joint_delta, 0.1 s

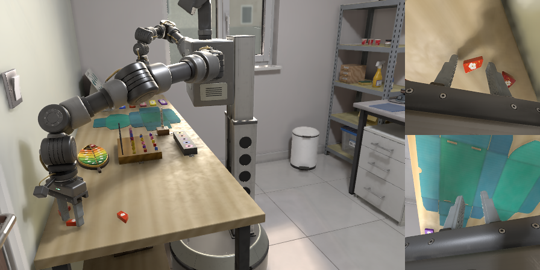R joints 141 63 -131 135 -80 19 -149, 364 -409 214, 0 0 -100, 83 56 0, 29. L joints 91 50 -127 41 -65 27 -41, 539 653 22, 1 0 -100, 80 -61 0, 51. Torso joints 702. Base. Camera 261 1428 515, -12 -94 -33, -99 14 -3

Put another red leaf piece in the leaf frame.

L500500500501500500500460 B500500500
